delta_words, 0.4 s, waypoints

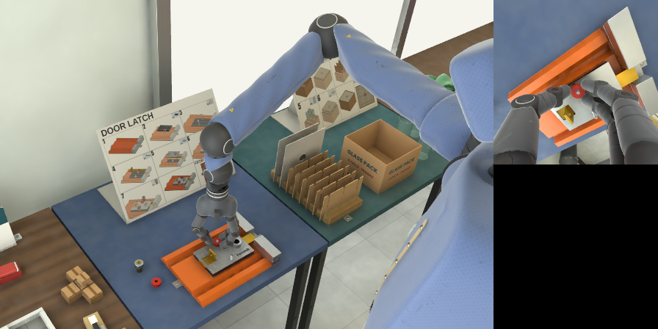R -3 1230 1142, 1 100 0, 100 -1 4, 17, tips 0 -20 176, 15 18 178, -15 21 178. Base. Camera 1283, 4 64 77, 100 -7 0

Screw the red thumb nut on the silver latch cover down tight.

R left 5 up 25 near 5 tipaway 0 open 17t500492500i500510500m500507500 B499500500
